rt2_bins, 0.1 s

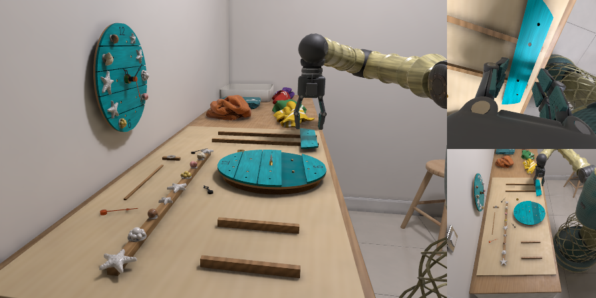R 431 -387 76, 0 2 -100, -97 25 1, 58. Base. Camera 775 708 317, -6 -96 -28, -100 6 -1

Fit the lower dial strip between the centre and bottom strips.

0 128 128 127 128 128 128 122 128 128 128
